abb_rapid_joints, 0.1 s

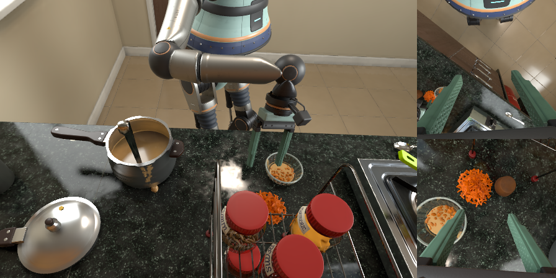R joints 62 55 -60 94 -129 98 63, 513 -400 969, 22 -34 -91, -55 -82 17, 70. L joints 137 5 -88 87 -43 97 -94, 282 -41 1258, 0 0 -100, 0 100 0, 80. Torso joints 392. Camera 660 -771 1480, -44 47 -76, 70 72 4
T_ROB_R: MoveAbsJ [62.3,55.0,-59.6,94.2,-129.4,97.7,62.7], vmax, fine, tool0;
T_ROB_R: g_MoveTo 70.1;
T_ROB_L: MoveAbsJ [137.0,5.2,-87.6,87.4,-43.2,97.2,-93.5], vmax, fine, tool0;
T_ROB_L: g_MoveTo 80.0;
Set_torso [391.8];

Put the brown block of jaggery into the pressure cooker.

T_ROB_R: MoveAbsJ [59.5,56.4,-57.7,90.8,-132.6,94.1,73.8], vmax, fine, tool0;
